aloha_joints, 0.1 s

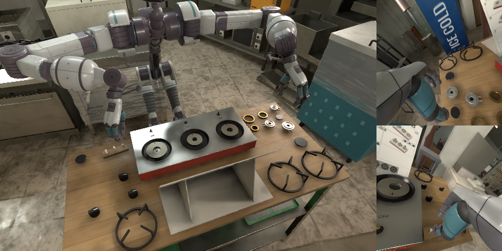R joints 129 72 -105 138 -134 89 -81, 593 -319 101, 6 -4 -100, 86 -50 7, 10, tips 22 36 153, 24 77 154, 9 54 91. L joints 118 83 -83 113 64 -69 49, 688 496 159, 0 0 -100, -97 -25 0, 73, tips 22 -11 153, 34 -104 154, 9 -105 154. Torso joints 403. Base. Camera 1336 -237 817, -68 22 -70, 33 94 -2
[2.055, 1.446, -1.451, 1.980, 1.126, -1.201, 0.858, 0.62, 0.022, -0.011, 0.153, 0.034, -0.104, 0.154, 0.009, -0.105, 0.154, 2.252, 1.260, -1.832, 2.414, -2.333, 1.561, -1.417, 0.08, 0.022, 0.036, 0.153, 0.024, 0.077, 0.154, 0.009, 0.054, 0.091, 0.403, 0.000, 0.000, 0.000]

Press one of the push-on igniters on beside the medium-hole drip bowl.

[2.055, 1.445, -1.451, 1.980, 1.125, -1.202, 0.858, 0.62, 0.022, -0.011, 0.153, 0.034, -0.105, 0.154, 0.009, -0.106, 0.154, 2.225, 1.292, -1.849, 2.431, -2.385, 1.543, -1.414, 0.07, 0.021, 0.038, 0.152, 0.024, 0.076, 0.154, 0.009, 0.054, 0.091, 0.403, 0.000, 0.000, 0.000]
